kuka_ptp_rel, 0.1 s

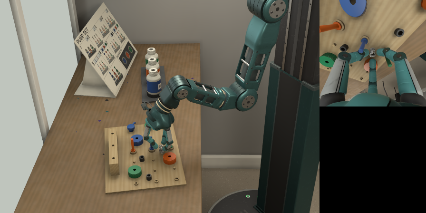R joints 8 7 114 -9 -82 -168, 460 -75 45, 0 0 -100, -92 39 0, 23, tips 0 -19 152, 17 10 153, -17 10 153. Torso joints 733. Base. Camera 1084 1072 1094, -40 -73 -56, -86 51 -5

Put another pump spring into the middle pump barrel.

PTP_REL {A1 0.01, A2 -0.14, A3 -0.32, A4 -0.01, A5 0.46, A6 0.07}
GRIP(22.6)
